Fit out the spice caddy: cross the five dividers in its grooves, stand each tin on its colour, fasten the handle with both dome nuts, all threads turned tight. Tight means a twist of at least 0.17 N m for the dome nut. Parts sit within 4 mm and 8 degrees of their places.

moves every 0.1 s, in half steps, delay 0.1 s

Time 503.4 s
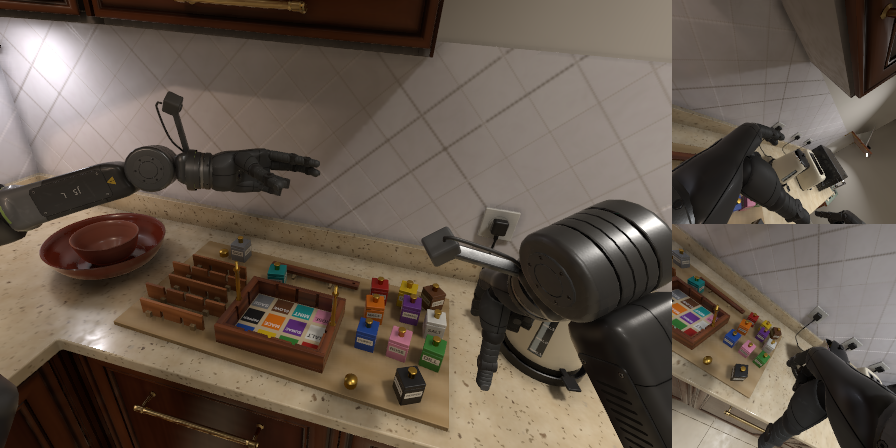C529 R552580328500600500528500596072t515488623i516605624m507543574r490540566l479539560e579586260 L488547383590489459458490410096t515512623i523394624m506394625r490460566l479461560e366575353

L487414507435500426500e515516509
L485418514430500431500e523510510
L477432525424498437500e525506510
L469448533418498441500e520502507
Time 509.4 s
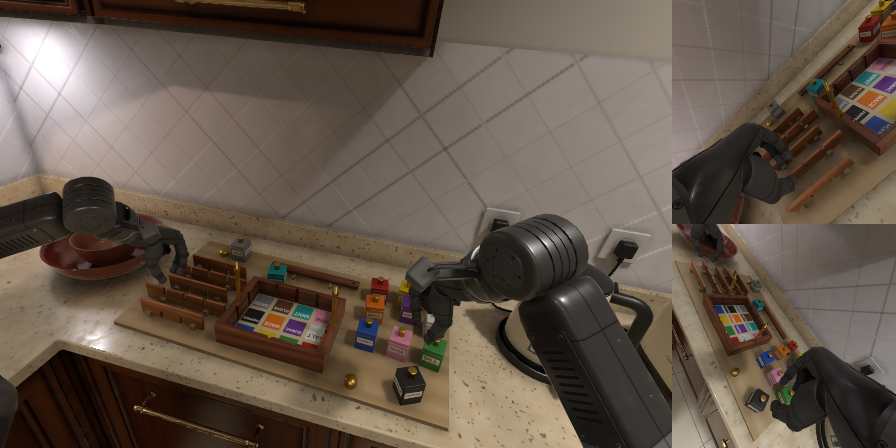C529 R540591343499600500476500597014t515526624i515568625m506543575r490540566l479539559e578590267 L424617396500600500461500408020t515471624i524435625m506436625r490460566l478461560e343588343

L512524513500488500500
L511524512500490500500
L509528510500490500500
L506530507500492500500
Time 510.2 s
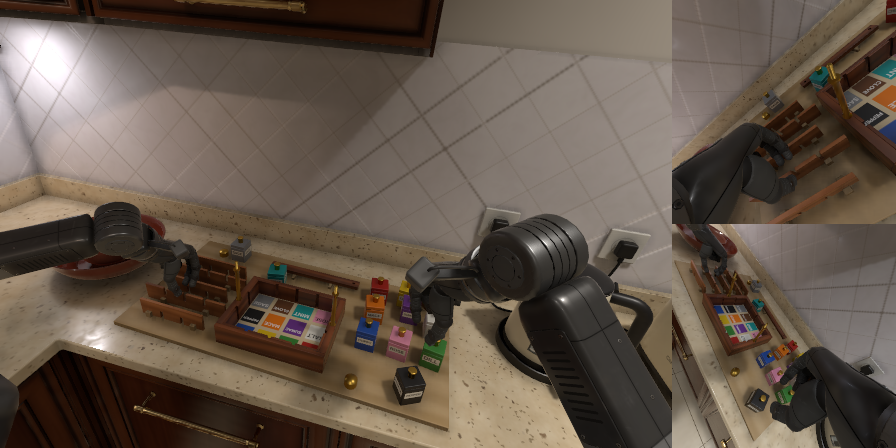C529 R540591343499600500476500597015t515525624i515568626m506543575r490540566l479539560e578590267 L427629400500600499471499404020t515471624i524435625m506436625r490460566l478461560e347592346

L499516498
L499514498
L499514498
L499514498
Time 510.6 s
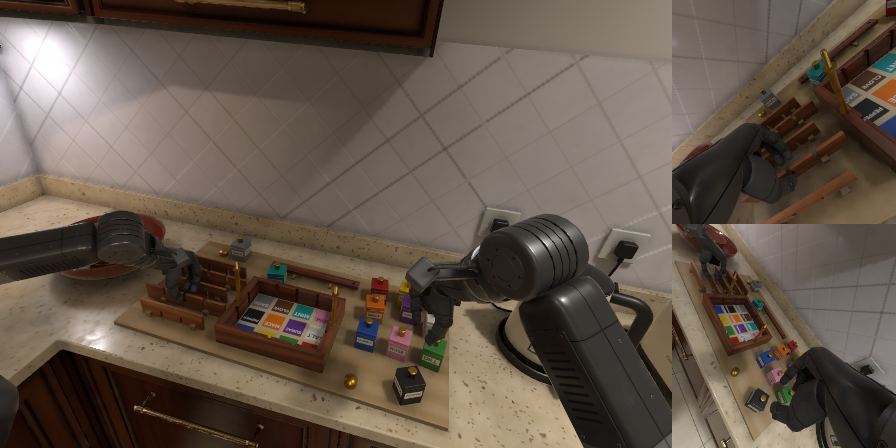C529 R540591343499600500476500597015t515525624i515568626m506543575r490540566l479539560e578590267 L427632400500600499471499404020t515471624i524435625m506436625r490460566l478461560e347593346

L498512499
L498506499
hold
L499498498
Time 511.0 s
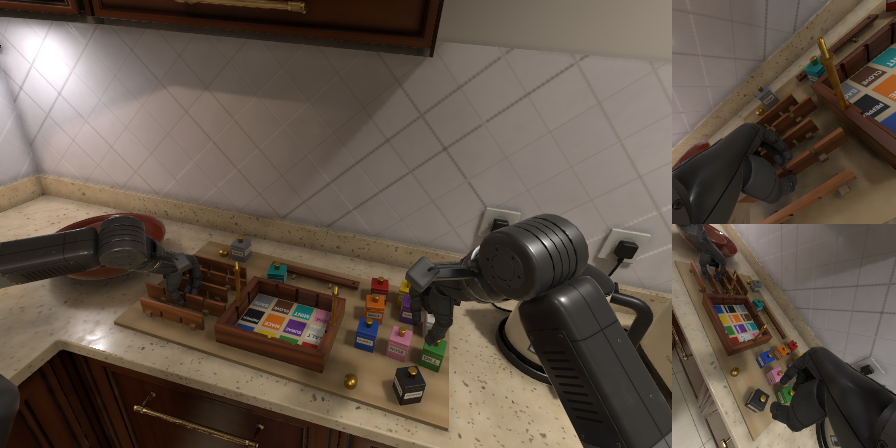C529 R540591344499600500476500597015t515525624i515568626m506543575r490540566l479539560e578590267 L427634400500600499471499404020t515471624i524435625m506436625r490460566l478461560e346594346

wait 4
R499496496
hold
hold
hold
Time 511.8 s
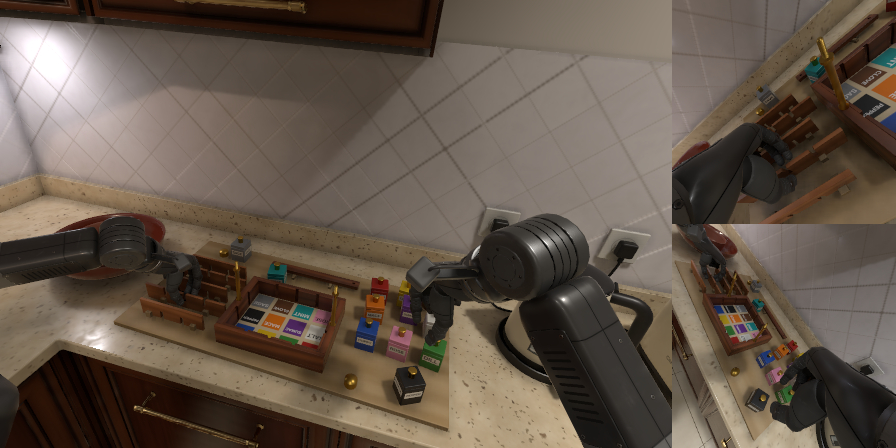C529 R541591343499600500476500597015t515525624i515568626m506543575r490540566l479539560e578590267 L427634400500600499471499404020t515471624i524435625m506436625r490460566l478461560e346594346

Lt501491500i497508500m498509500
hold
Li498508500
Lt500497500
hold
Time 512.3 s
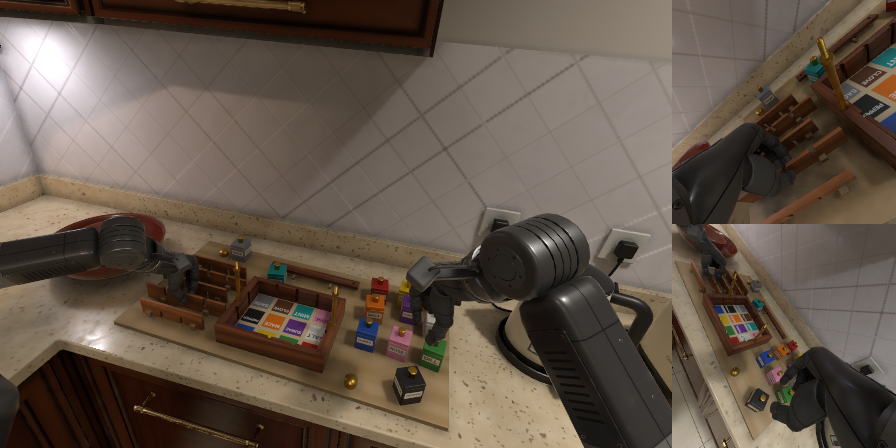C529 R541591343499600500476500597015t515525624i515568626m506543575r490540566l479539560e578590267 L427634400500600499471499404004t516463625i521443626m504444626r490460566l478461560e346594346

Lt499498499m500501499
Lt499497499i500501499
Lt499496499m501501499
Lt499496499i500502499
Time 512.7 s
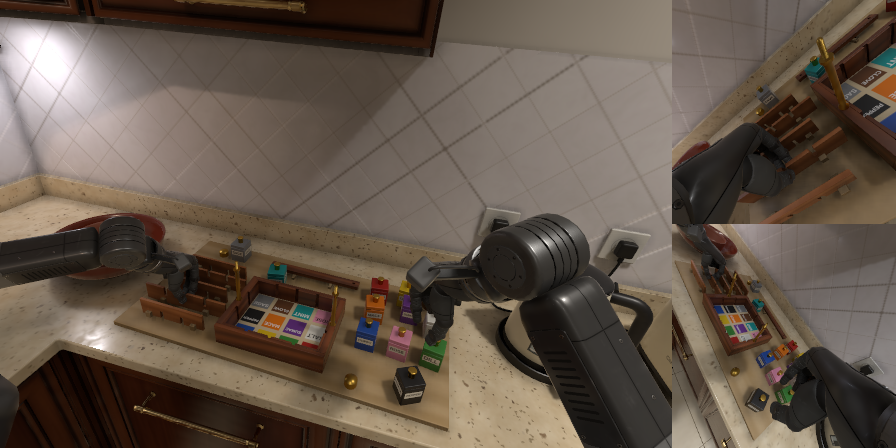C529 R541591343499600500476500597015t515525624i515568626m506543575r490540566l479539560e578590267 L427634400500600499471499404003t515463624i521444625m504444625r490460566l478461560e346594346

Lm501502499
Lt500496498i500503499
Lm499502499
Li500503499m498502500
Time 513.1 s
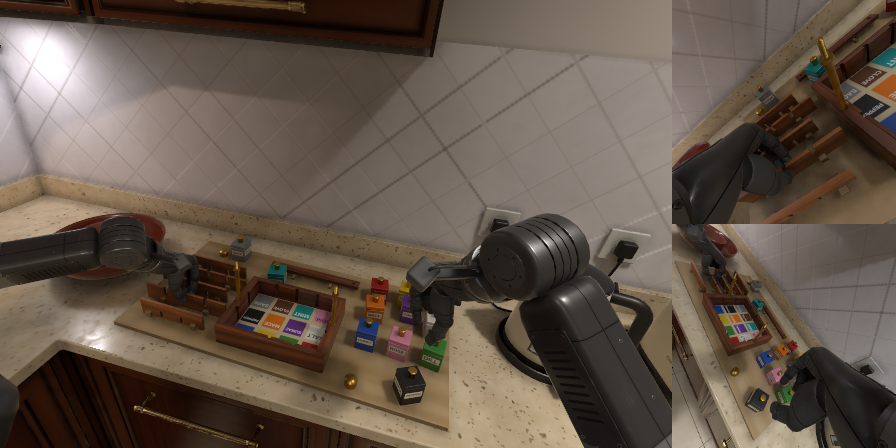C529 R541591343499600500476500597015t515525624i515568626m506543575r490540566l479539560e578590267 L427634400500600499471499404002t515462624i521444625m505444625r490460566l478461560e346594346

L499486498t500497499
L499466496
L499442496
L501424496
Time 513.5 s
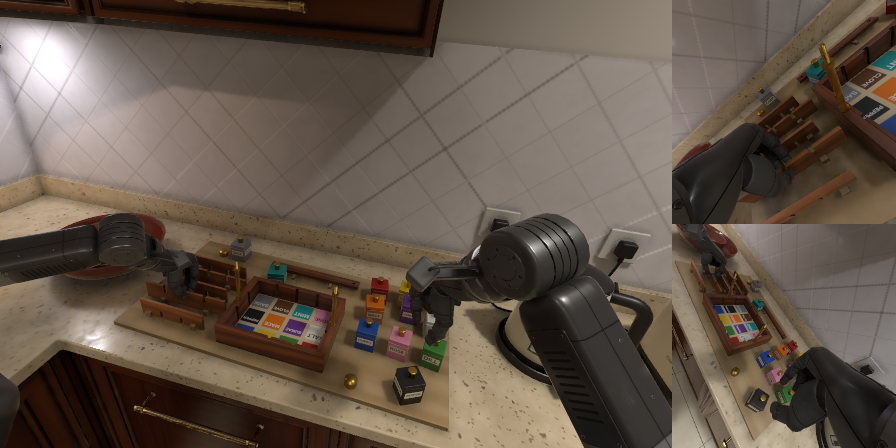C529 R540591343499600500476500597015t515525624i515568626m506543575r490540566l479539560e578590267 L427630400500600499471499404002t514462624i521445625m503445626r490460566l478461560e347592346

L508412490502500499500
L521406476e519456508
L536422457502498499500e528456511
L556448436502498499500e535466516
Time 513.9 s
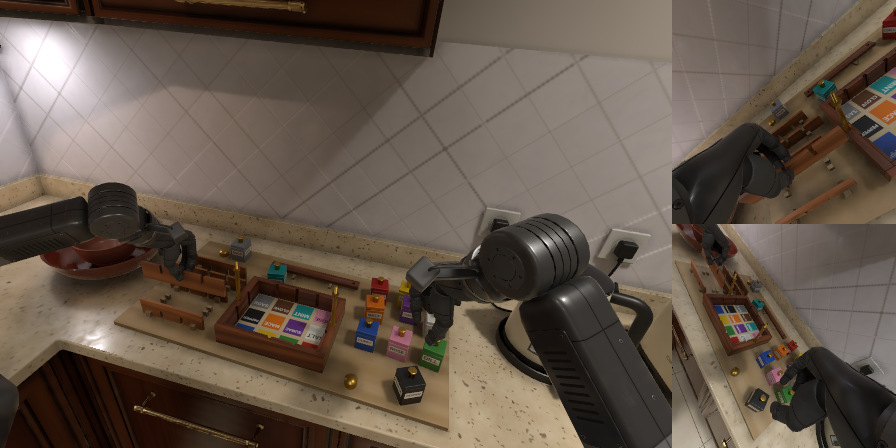C529 R540590343499600500476500597015t515525624i515568626m506543575r490540566l479539560e578590267 L430613397501600500471500404002t514462624i521445625m503445626r490460566l478461560e350584348

L572478427504500499500e547478521
R498496499 L584492433504500499500e559484526
L591498443504500499500e578482529
L596502456504500499500e588484529
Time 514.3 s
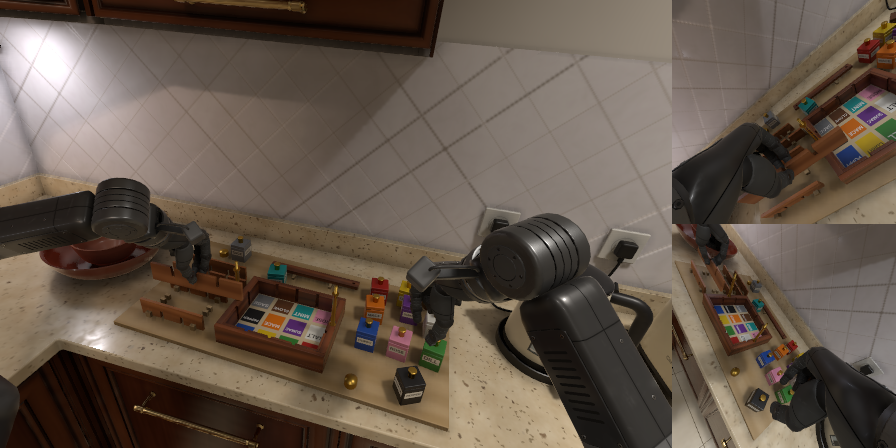C529 R540590343499600500476500597015t515525624i515568626m506543575r490540566l479539560e578590267 L445609384501600503471503404002t514462624i521445625m503445626r490460566l478461560e362580353

L603502469504500499500e598484526
L606502480504500499500e601488521
L605502491503500497500e603490514
L603506500503500497500
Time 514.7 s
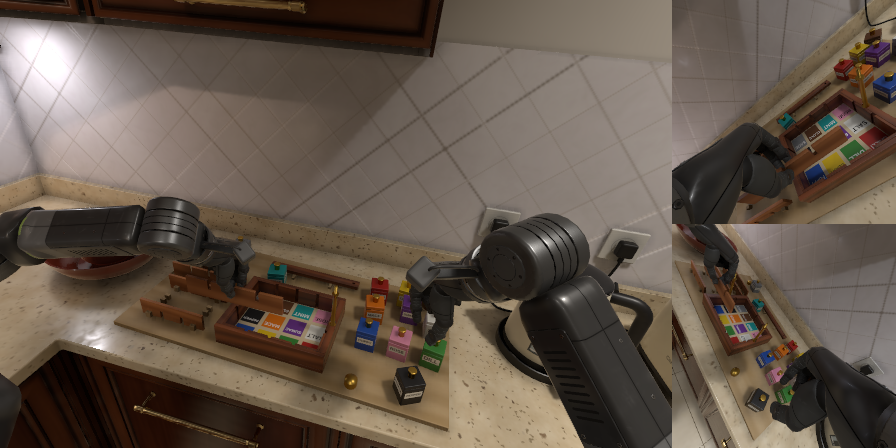C529 R541590343499600500476500597015t515525624i515568626m506543575r490540566l479539560e578590268 L469610379502600505471506404002t514462624i521445625m503445626r490460566l478461560e382577357

L583516503503498497500
L549530504504500499500
L519534501
L502526499
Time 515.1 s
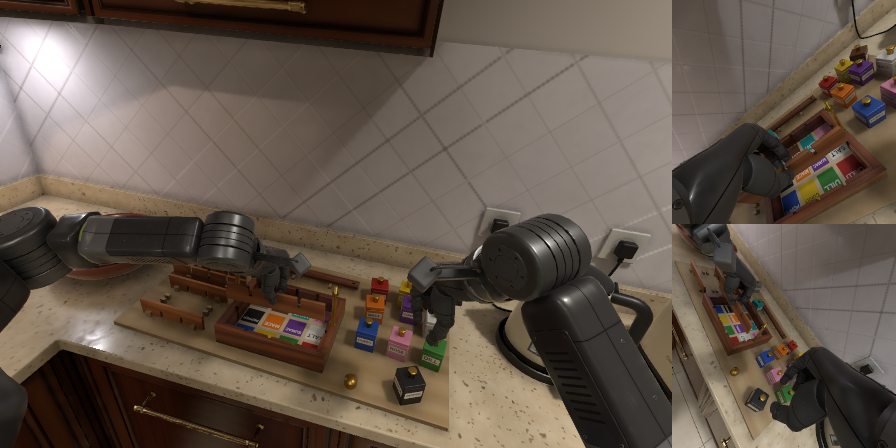C529 R541590343499600500476500597015t515525624i515568626m506543575r490540566l479539560e577590268 L481615379502600507472507404002t514462624i521445625m503445626r490460566l478461560e394579358

L498512499
L496506499
hold
L498498499
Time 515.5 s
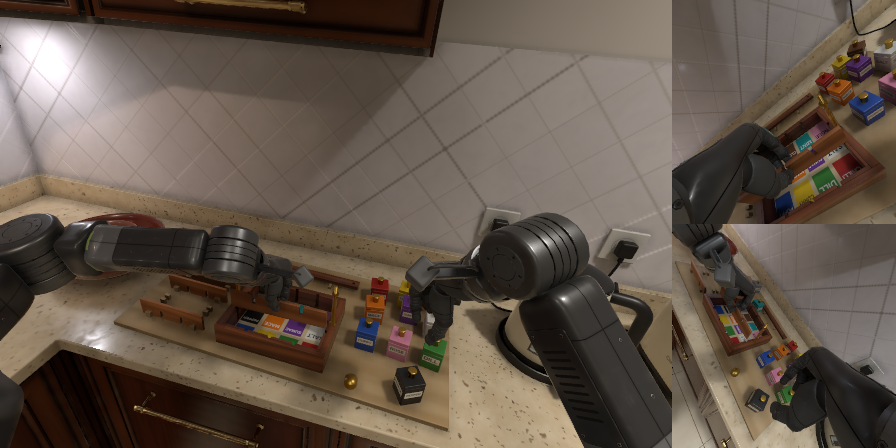C529 R540590343499600500476500597015t515525624i515568626m506543575r490540566l479539560e578590268 L481617380502600507472508404002t514462624i521445625m503445626r490460566l478461560e394581358

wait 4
L496496499
hold
hold
hold
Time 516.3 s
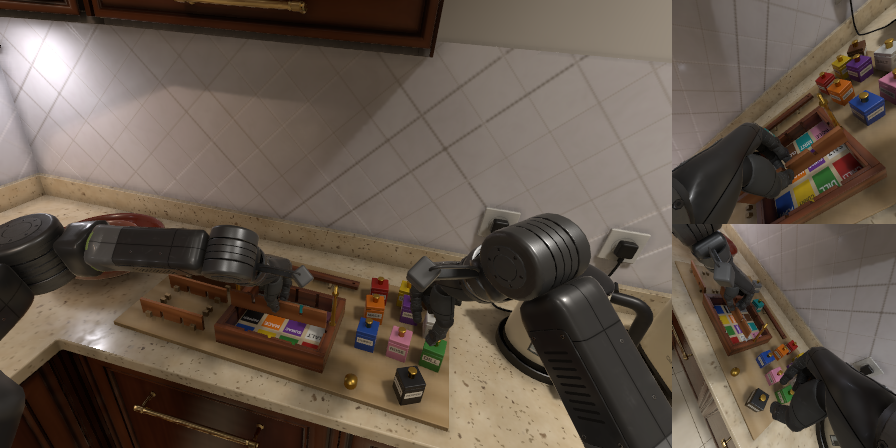C529 R541590343499600500476500597015t515525624i515568626m506543575r490540566l479539560e578590268 L481617380502600507472508404002t514462624i521445625m503445626r490460566l478461560e394581358

L497504505499500498500
L499508513497500495500
L499512519495500495500
L500512516495500495500
L500512508
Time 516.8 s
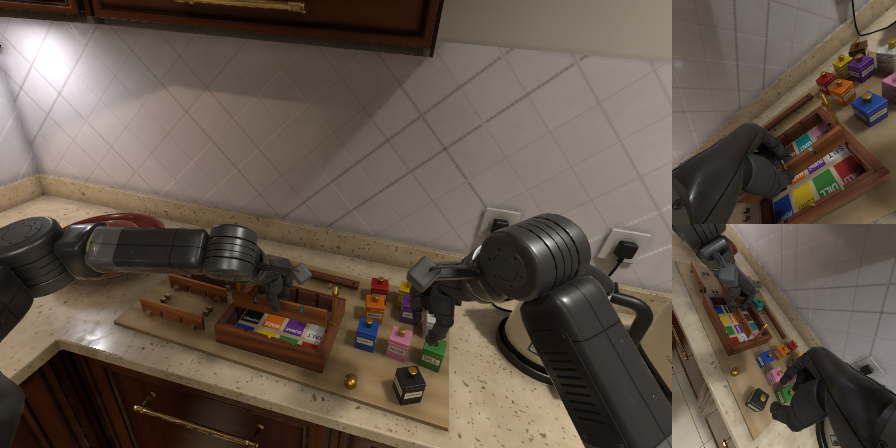C529 R541590343499600500476500597015t515525624i515568626m506543575r490540566l479539560e578590268 L482620383505600504472506404002t514462624i521445625m503445626r490460566l478461560e393583359

L500510500499500496500
L498506494
L496504491
L492504494
